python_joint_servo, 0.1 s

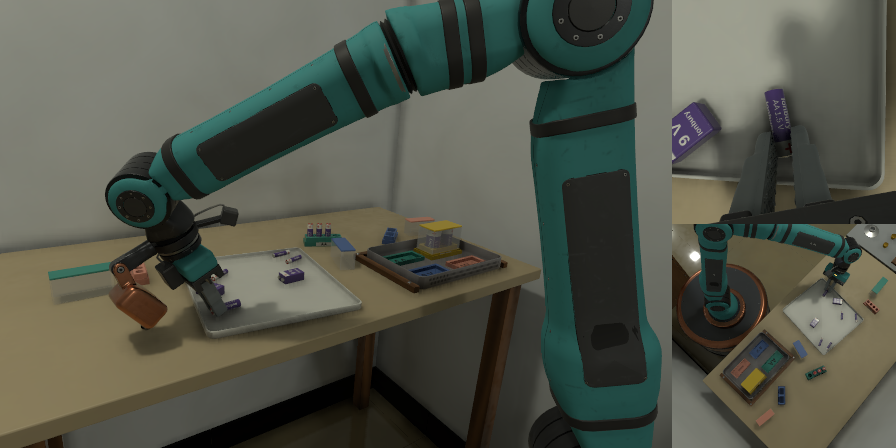R joints -60 10 110 -19 78 -43, 418 469 22, 14 -40 -91, -94 -33 0, 13. Camera -243 541 367, 88 -37 -29, -37 -93 6
arm.servo_j([-1.042, 0.168, 1.920, -0.338, 1.356, -0.746])
arm.gripper.move(0.013)

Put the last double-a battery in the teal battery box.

arm.servo_j([-1.024, 0.143, 1.900, -0.325, 1.382, -0.781])
arm.gripper.move(0.006)
